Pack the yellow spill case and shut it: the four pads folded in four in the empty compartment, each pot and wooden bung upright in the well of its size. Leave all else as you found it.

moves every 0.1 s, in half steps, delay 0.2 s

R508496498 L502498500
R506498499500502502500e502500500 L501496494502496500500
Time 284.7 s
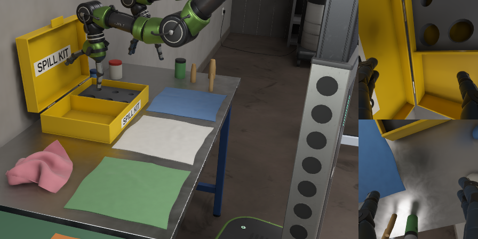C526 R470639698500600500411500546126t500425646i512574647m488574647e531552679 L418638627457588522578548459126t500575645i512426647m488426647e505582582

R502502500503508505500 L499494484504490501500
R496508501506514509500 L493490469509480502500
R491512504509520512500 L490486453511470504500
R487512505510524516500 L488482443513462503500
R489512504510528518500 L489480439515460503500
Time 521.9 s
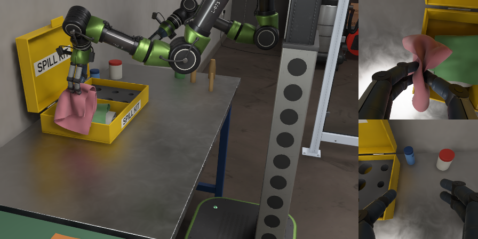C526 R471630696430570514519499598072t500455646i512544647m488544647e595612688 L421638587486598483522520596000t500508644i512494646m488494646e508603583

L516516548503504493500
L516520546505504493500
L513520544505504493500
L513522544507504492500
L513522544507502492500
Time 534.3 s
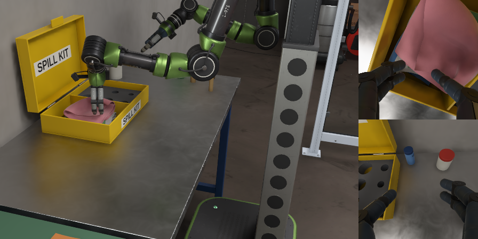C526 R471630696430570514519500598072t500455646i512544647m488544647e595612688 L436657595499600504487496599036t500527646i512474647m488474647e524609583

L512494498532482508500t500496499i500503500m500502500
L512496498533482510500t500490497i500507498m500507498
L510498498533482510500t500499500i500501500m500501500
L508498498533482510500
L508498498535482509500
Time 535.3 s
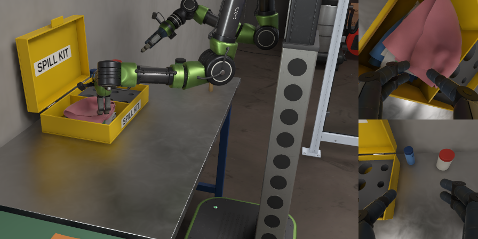C526 R471630696430570514519499598072t500455646i512544647m488544647e595612688 L438657595483588544467453582027t500523645i512478647m488478646e536612581

L502528500
L502530502
L502526500
L502520500
L498512502
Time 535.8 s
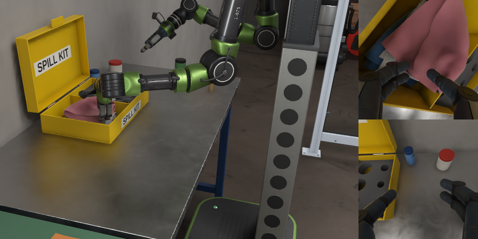C526 R471630696430570514519499598072t500455646i512544647m488544647e595612688 L438663595481587545466451581028t500523645i512478647m488478646e536612581

L497506507
L494500511
L493498514
L491498514
L491498516
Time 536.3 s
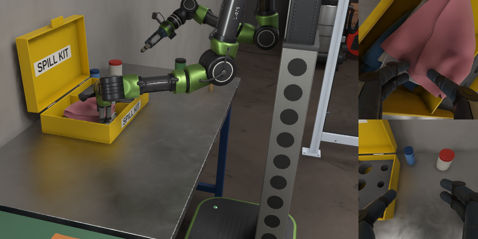C526 R471630696430570514519499598072t500455646i512544647m488544647e595612688 L437664597481587545466451581028t500523645i512478647m488478646e535612581

L489498517
L489498517
L493500514
L494500511
hold
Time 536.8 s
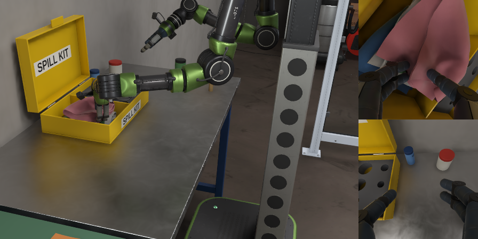C526 R471630696430570514519499598072t500455646i512544647m488544647e595612688 L434664600481587545466451581028t500523645i512478647m488478646e534611581

hold
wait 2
L502496500t500495500i500505500m500505500
L502494500
L504494497t500495500i500505500
L504494497t500495500i500505500m500505500
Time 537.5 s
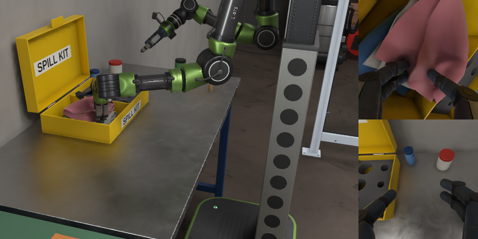C526 R471630696430570514519499598072t500455646i512544647m488544647e595612688 L434664601481587545466451581024t500521645i512479647m488479647e533611581

Lt500495500i500505500m500505500
L504496499t500495500i500505500m500505500
L506498499t500495500i500506500m500505500
Lt500495500i500506500m500505500
L504500497t500495500i500506500m500505500
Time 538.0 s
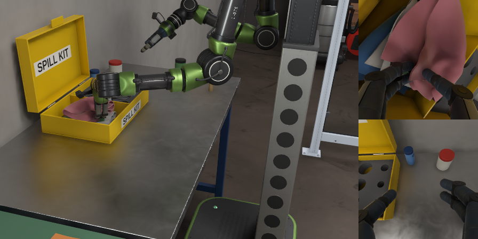C526 R471630696430570514519499598072t500455646i512544647m488544647e595612688 L434663600481587545466451581011t500514646i512486647m488486647e534612581

L504498497t500494500i500506500m500506500
L504498497t500493499i500507499m500506499
L504498497t500497499i500508499m500507499
Li500509499m500508499
Li500504498
